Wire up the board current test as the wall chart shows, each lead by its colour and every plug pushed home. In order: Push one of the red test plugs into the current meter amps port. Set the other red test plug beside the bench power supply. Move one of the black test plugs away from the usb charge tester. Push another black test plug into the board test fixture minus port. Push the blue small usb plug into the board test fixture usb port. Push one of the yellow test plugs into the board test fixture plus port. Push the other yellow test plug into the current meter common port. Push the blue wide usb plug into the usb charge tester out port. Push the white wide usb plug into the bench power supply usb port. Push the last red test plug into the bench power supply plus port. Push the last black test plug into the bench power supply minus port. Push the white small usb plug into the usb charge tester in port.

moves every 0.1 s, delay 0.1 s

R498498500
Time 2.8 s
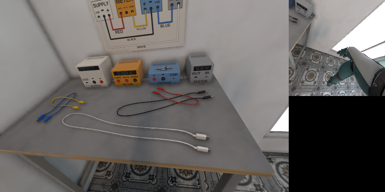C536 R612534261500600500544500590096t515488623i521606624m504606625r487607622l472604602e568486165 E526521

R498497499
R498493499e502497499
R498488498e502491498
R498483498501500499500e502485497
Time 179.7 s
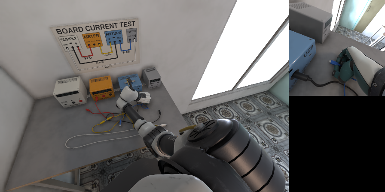C549 R498673390493595532597500522002t518534605i519558607m507544571r490540563l479539557e512625297 E460549

R500488499t500507497i501491496m500500497l501500498
R500477499t500504498i501495497m500500497r500500497l500500498
R504467499500501500500t500503498i501496497m500500497l500500498
R514462498500502500500m500500497r500501497l500500498
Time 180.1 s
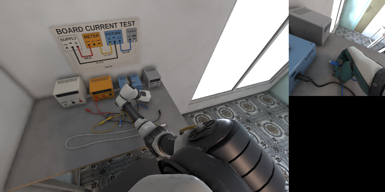C549 R498667390493595531597500522002t518534606i518558608m507544567r490540560l479540554e512625297 E460549

R526467498501504500500m500500497l500501498
R538482497501505500500i501495497m500501498r500501498
R544494497500505500500i501495498m500501498r499501498
R543502497500505500500l500501499
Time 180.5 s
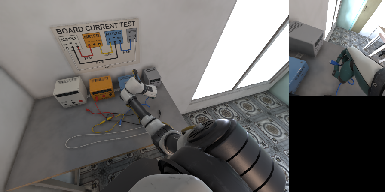C549 R510657390495594533599500517002t518534606i518558608m507544564r490541557l479541552e520626298 E460549

R537504498501505500500r499501499
R528504498501504500500r500502499
R516501499
R507499499500501499500
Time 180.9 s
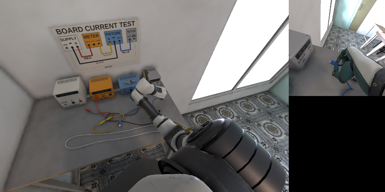C549 R524659389496594534599500511003t518534606i519558608m507545563r490543556l478542551e533627298 E460549

hold
hold
hold
hold
B501503506
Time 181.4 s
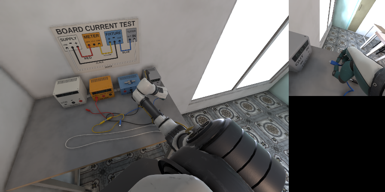C549 R525659389497594534599499510003t518534606i519558608m507545563r490543556l478542551e535626298 E460549

B504509521
R498498498500500500500 B507516537
B509520544
B509519541
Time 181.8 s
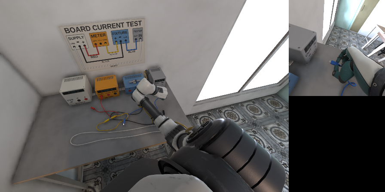C549 R524659389497594534599500510003t518534606i519558608m507545563r490543556l478542551e533627298 E460549

B506512527
hold
hold
hold
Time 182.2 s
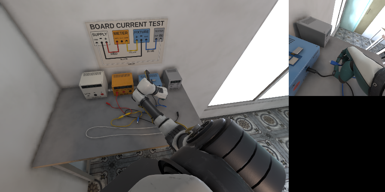C549 R527659389498594533599499510003t518534606i519558608m507545563r490543556l478542551e538626298 E460549

hold
hold
hold
hold
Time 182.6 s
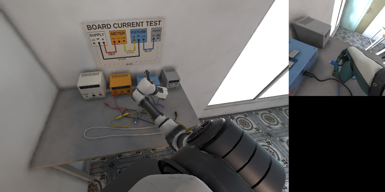C549 R525659389497594533599500510003t518534606i519558608m507545563r490543556l478542551e534627298 E460549

hold
hold
hold
R499504503
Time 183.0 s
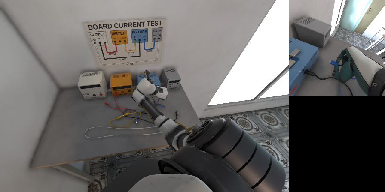C549 R525659389497594533599500510003t518534606i519558608m507545563r490543556l478542551e535627298 E460549

R498510507
R498511509
R499508507
R499504503
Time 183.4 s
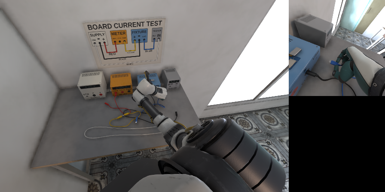C549 R525663392497594533599500510003t518534606i519558608m507545563r490543556l478542551e533626299 E460549

hold
hold
hold
R500498501t501505498i501493496
R499499502i502492495
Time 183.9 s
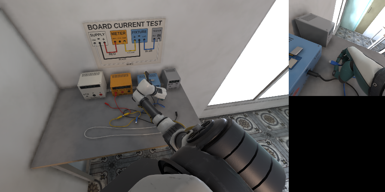C549 R525664393497594533599500510003t518534606i519558608m507545563r490543556l478542551e532626300 E460549

R499499503t501507497i502491495
R499499503
R499498503
R499498502
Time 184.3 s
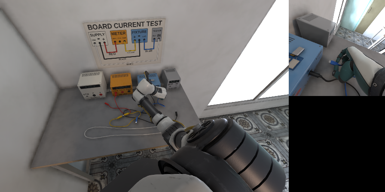C549 R524664394497594533599500510002t518534606i520557608m507545563r490543556l478542551e531625301 E460549

hold
hold
hold
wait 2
R498499507500501500500
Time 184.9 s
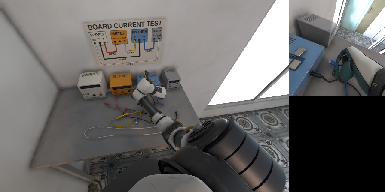C549 R524664395497594533599500510002t518534606i520557608m507545563r490543556l478542551e531625302 E460549

R497499514
R497498516
R498499512
R498498509
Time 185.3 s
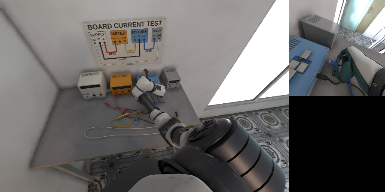C549 R524665400497594533600500509002t518534606i520557608m507545563r490543556l478542551e528623305 E460549

R498497506
R499498504
R499498504
R499498503
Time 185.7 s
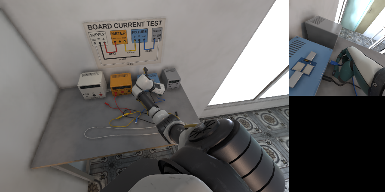C549 R523665403497594533600500509002t518534606i520557608m507545563r490543556l478542551e526621308 E460549

R499497503t502508497i501491495
Rt502510496i501489494
Rt502512495i501487493
Rt502513493i502486491
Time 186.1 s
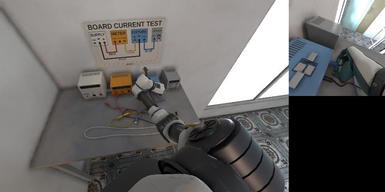C549 R523665404497594533600500510002t517534606i519557608m507545563r490543556l478542551e525620309 E460549

Rt503515492i502484490
Rt503516491i498483488
hold
Rt505517491
